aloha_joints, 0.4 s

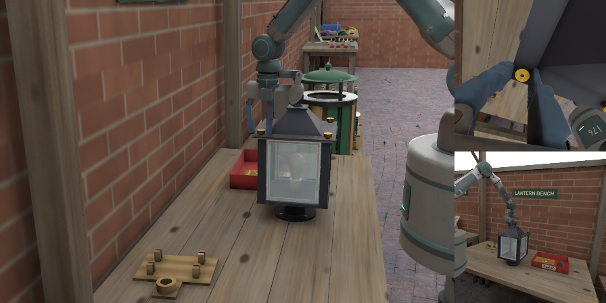R joints 15 38 100 1 41 -119, 580 -143 304, 1 1 -100, -97 -23 -2, 32. Torso joints 327. Base. Camera 169 1271 684, 34 -90 -29, -94 -35 -1
[0.260, 0.668, 1.746, 0.016, 0.712, -2.078, 0.36, 0.327, 0.000, 0.000, 0.000]

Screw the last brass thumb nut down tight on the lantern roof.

[0.268, 0.686, 1.711, 0.010, 0.729, -2.875, 0.22, 0.327, 0.000, 0.000, 0.000]
